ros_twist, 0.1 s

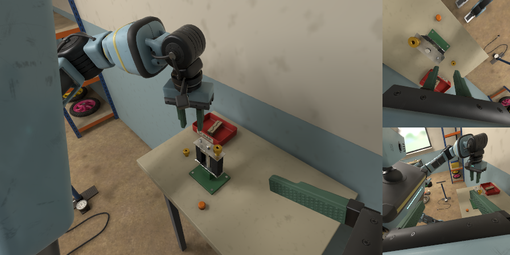R 389 -138 325, -20 94 -29, 98 21 0, 110. L 513 180 173, 1 0 -100, -62 79 -1, 36. Base. Camera 303 -190 541, 37 65 -67, 84 -54 -7

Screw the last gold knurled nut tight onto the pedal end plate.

right_twist: {linear: {x: 0.000, y: 0.000, z: 0.000}, angular: {x: 0.00, y: 0.00, z: 0.00}}
right_gripper: {position: 0.110}
left_twist: {linear: {x: -0.006, y: 0.076, z: -0.103}, angular: {x: -0.05, y: -0.03, z: 1.82}}
left_gripper: {position: 0.036}
cmd_vel: {linear: {x: 0.000, y: 0.000}, angular: {z: 0.00}}
